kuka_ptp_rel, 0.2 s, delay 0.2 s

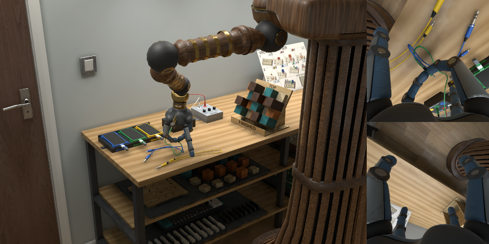R joints 100 83 -89 133 86 -96 -57, 411 -496 283, 0 0 -100, 0 100 0, 195, tips 0 -110 179, 109 0 179, 0 109 179, -109 0 179. L joints 100 90 -129 130 57 -56 -40, 376 510 60, 12 2 -99, -17 99 0, 2, tips 0 10 162, 126 0 173, -1 -11 162, -116 0 177. Torso joints 405. Base. Camera -1331 1165 938, 85 -34 -39, -38 -93 -1

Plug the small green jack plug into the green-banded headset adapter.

L: PTP_REL {A1 0.63, A2 1.12, A3 0.53, A4 -4.10, A5 4.53, A6 2.80, A7 -5.56}
L: GRIP(0.0)
